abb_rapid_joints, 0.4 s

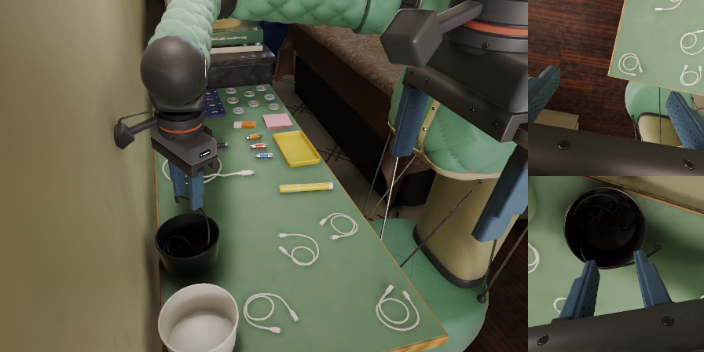R joints 97 8 -92 88 94 -88 51, 747 208 133, 3 1 -100, 48 -88 1, 37. L joints 91 81 -60 123 108 -115 46, 529 479 323, 0 0 -100, 0 -100 0, 110. Torso joints 452. Camera 750 686 514, -22 -78 -59, -97 26 1
T_ROB_R: MoveAbsJ [96.6,8.3,-92.0,88.3,94.4,-88.1,51.0], vmax, fine, tool0;
T_ROB_R: g_MoveTo 37.0;
T_ROB_L: MoveAbsJ [91.1,81.0,-60.0,123.1,107.9,-115.4,46.2], vmax, fine, tool0;
T_ROB_L: g_MoveTo 110.0;
Set_torso [452.0];

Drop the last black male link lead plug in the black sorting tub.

T_ROB_R: MoveAbsJ [98.2,12.5,-90.4,100.3,97.2,-89.4,61.4], vmax, fine, tool0;
T_ROB_R: g_MoveTo 110.0;
